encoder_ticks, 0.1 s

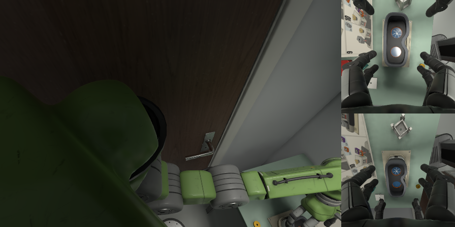R joints 10 -26 88 48 124 142 -47, 467 -262 155, -1 0 -100, -95 33 0, 99, tips 18 -58 147, 18 58 147, -18 58 147, -18 -58 147. L joints -31 17 52 34 61 -121 57, 507 -148 140, -11 -32 -94, -95 32 0, 96, tips 18 56 146, 18 -56 147, -18 -56 147, -18 56 147. Torso joints 749. Base. Head 55 49. Camera 80 69 793, 37 54 -76, 82 -57 0
2162,1750,3048,2598,3463,3667,1517,99,18,-58,147,18,58,147,-18,58,147,-18,-58,147,1699,2242,2636,2430,2741,674,2694,96,18,56,146,18,-56,147,-18,-56,147,-18,56,147,749,0,0,2048,2675,2603

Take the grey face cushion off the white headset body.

2163,1749,3048,2599,3464,3667,1516,100,18,-58,147,18,58,147,-18,58,147,-18,-58,147,1699,2242,2637,2430,2740,674,2695,96,18,56,146,18,-56,147,-18,-56,147,-18,56,147,749,0,0,2048,2675,2603
